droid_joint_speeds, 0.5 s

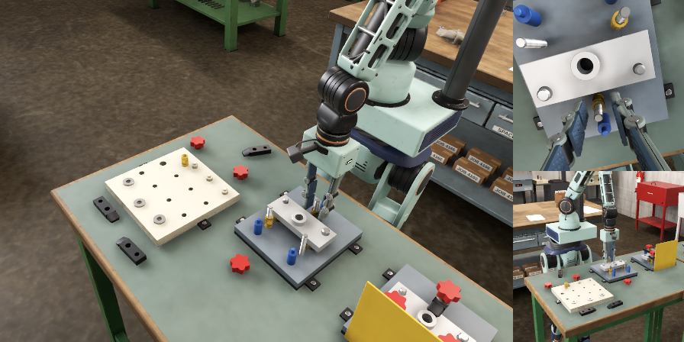R joints -44 26 -31 134 31 26 -12, 356 94 927, 0 0 -100, -1 -100 0, 33. Torso joints 423. Base. Camera 907 434 1543, -55 -53 -65, -73 68 7

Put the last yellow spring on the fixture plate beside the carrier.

[-0.17, -0.24, -0.40, -0.07, -0.29, 0.33, 0.22, 0.73, 0.000, 0.000, 0.000, 0.000]
